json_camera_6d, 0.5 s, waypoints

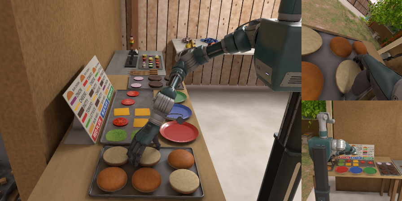R -14 226 960, -3 90 42, -68 29 -67, 96, tips 15 -21 118, 21 114 119, 4 115 121, -13 115 117, -28 112 96. Base. Camera 639, 2 -90 -43
{"arm": {"position": [-0.014, 0.226, 0.960], "rotation": [0.734, 0.310, -0.605, -0.679, 0.291, -0.674], "gripper": 0.096, "thumb": [0.015, -0.021, 0.118], "index": [0.021, 0.114, 0.119], "middle": [0.004, 0.115, 0.121], "ring": [-0.013, 0.115, 0.117], "little": [-0.028, 0.112, 0.096]}, "base": [0.000, 0.000, 0.000]}

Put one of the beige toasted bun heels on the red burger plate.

{"arm": {"position": [-0.014, 0.230, 0.962], "rotation": [0.733, 0.310, -0.605, -0.679, 0.292, -0.674], "gripper": 0.096, "thumb": [0.015, -0.020, 0.117], "index": [0.021, 0.114, 0.119], "middle": [0.004, 0.116, 0.121], "ring": [-0.013, 0.116, 0.116], "little": [-0.028, 0.113, 0.096]}, "base": [-0.001, 0.001, 0.000]}
